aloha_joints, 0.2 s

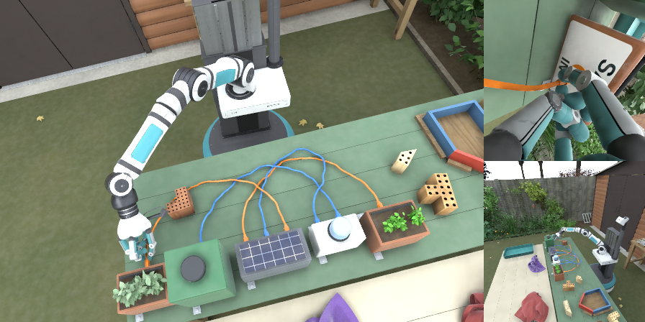R joints 38 48 51 41 50 -24, 791 -417 61, 74 5 -67, 58 -55 60, 26, tips 0 30 95, 9 -12 148, 16 22 108, -6 2 145, 16 4 113. Torso joints 428. Base. Camera 1044 -46 1028, -48 -1 -88, 16 98 -10
[0.667, 0.831, 0.892, 0.710, 0.864, -0.420, 0.17, 0.000, 0.030, 0.095, 0.009, -0.012, 0.148, 0.016, 0.022, 0.108, -0.006, 0.002, 0.145, 0.016, 0.004, 0.113, 0.428, 0.000, 0.000, 0.000]

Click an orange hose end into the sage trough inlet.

[0.663, 0.840, 0.894, 0.757, 0.836, -0.454, 0.14, 0.000, 0.028, 0.100, 0.004, -0.002, 0.145, 0.016, 0.022, 0.109, 0.002, -0.002, 0.140, 0.019, 0.006, 0.107, 0.428, 0.000, 0.000, 0.000]
